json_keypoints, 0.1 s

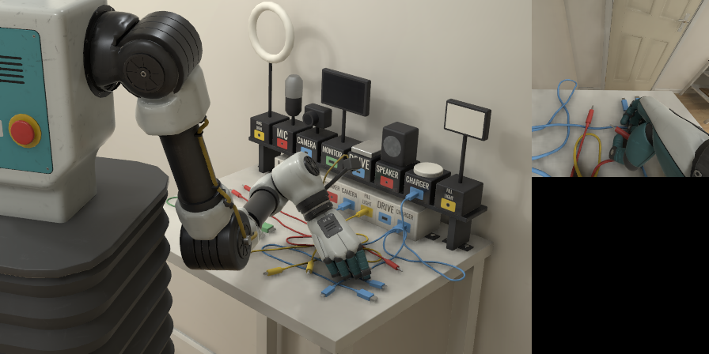R 358 -432 -4, 22 -35 -91, -85 -53 0, 10, tips 18 29 106, 18 65 108, 6 43 74, -10 41 66, -21 39 59. Base. Camera -1021 -607 809, 88 23 -41, 26 -97 1
{"arm": {"points": [331.7, -389.6, 105.3, 370.5, -423.6, -4.0, 345.2, -439.5, -3.9], "thumb": [18.2, 29.3, 106.1], "index": [17.6, 65.0, 107.5], "middle": [5.7, 43.4, 74.2], "ring": [-9.7, 40.5, 65.7], "little": [-21.3, 39.3, 59.3]}, "base": [0.0, 0.0, 0.000]}

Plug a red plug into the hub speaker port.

{"arm": {"points": [330.5, -387.3, 102.4, 369.2, -420.8, -7.2, 343.8, -436.8, -7.1], "thumb": [17.6, 29.1, 106.3], "index": [17.4, 64.8, 107.6], "middle": [5.6, 43.5, 74.5], "ring": [-9.8, 40.6, 65.0], "little": [-21.1, 39.3, 59.3]}}
